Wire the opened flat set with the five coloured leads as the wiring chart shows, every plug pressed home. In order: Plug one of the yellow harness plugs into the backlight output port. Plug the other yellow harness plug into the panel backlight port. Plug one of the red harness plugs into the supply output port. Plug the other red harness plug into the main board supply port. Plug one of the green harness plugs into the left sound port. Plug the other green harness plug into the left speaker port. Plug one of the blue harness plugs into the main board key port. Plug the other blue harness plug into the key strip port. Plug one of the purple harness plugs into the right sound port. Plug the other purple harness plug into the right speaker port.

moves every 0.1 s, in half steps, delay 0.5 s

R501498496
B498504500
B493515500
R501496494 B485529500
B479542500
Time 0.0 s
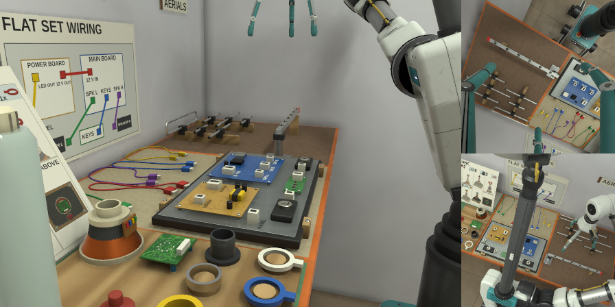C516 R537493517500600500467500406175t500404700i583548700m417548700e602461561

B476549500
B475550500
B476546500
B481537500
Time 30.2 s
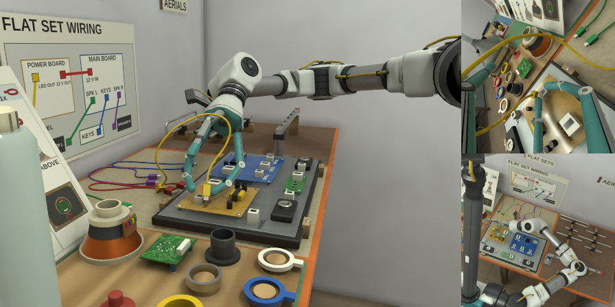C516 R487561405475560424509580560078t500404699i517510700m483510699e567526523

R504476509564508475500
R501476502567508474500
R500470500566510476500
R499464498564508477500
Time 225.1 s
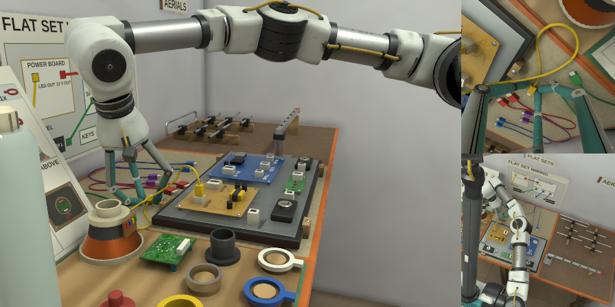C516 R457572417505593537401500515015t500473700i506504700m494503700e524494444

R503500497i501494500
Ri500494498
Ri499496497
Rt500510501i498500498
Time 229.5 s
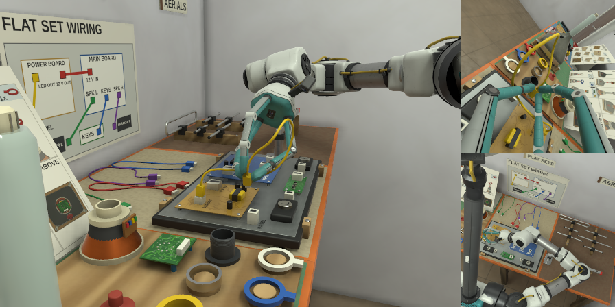C516 R507550390467547418407467519007t500487700i505505699m493505700e572523526

hold
hold
hold
R501498496
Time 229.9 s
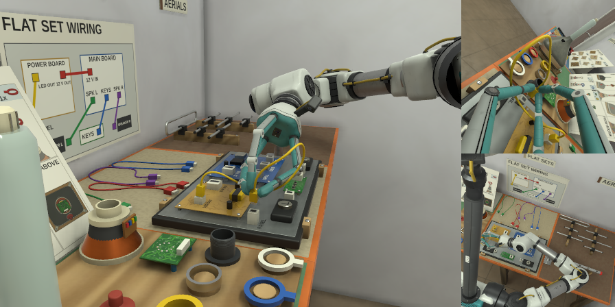C516 R509555389466542416408466520007t500487700i505505699m493505700e576532527

R501498494
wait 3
R506504500498498508500
R508510502498496514500
R508512502498496514500
R502512499
R500508494
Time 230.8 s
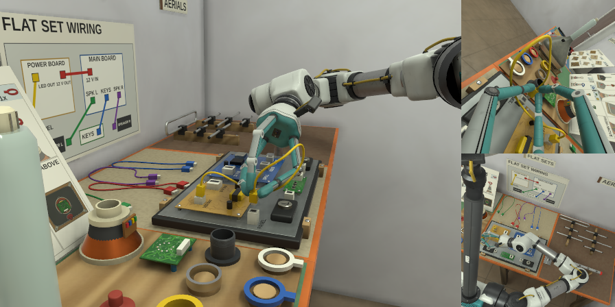C516 R509555389466542416408466520007t500487700i505505699m492505700e576532527

R498506493
R498504493
R500504494
R501504494
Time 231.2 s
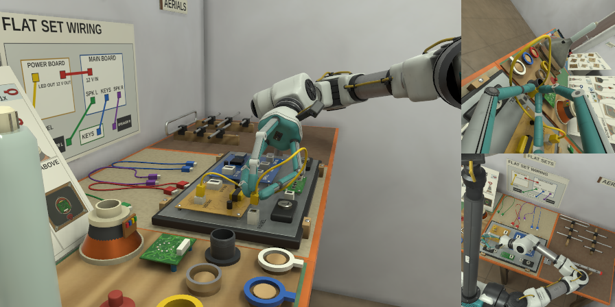C516 R510556389466540415410462519007t500487700i505505699m492505700e578534527

R501504496
hold
hold
Rt500507499m503497499
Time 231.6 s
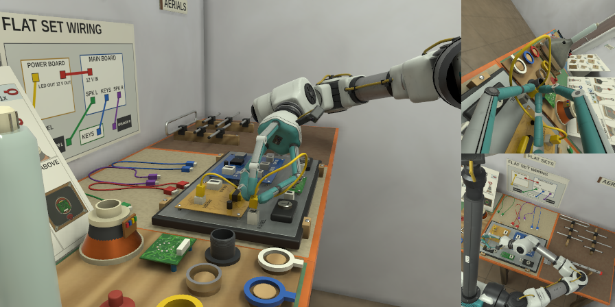C516 R509557389465539415410460518007t500487700i505505699m492505700e578536527

Rt500511498m504495499
Rt500515496m506492498
R501500496t500519494m508489496
Rt500520493m510485495
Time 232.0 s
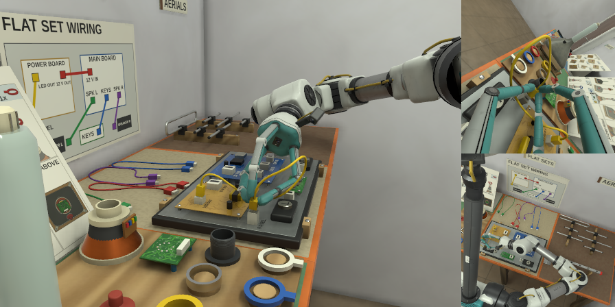C516 R509558388465539415410460518007t500487700i505505699m493505700e578536527

Rt500521492m512481493
hold
R500500498
R502500500
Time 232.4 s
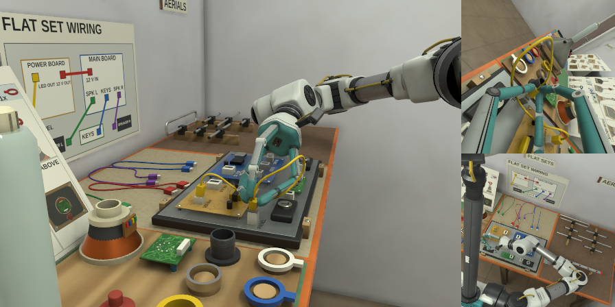C516 R509558388465539415410461518008t500488701i505506700m492507701e578536527

R503502503e513502505
R503502505e515502506
R505502505e515502506
R505504505e515506506
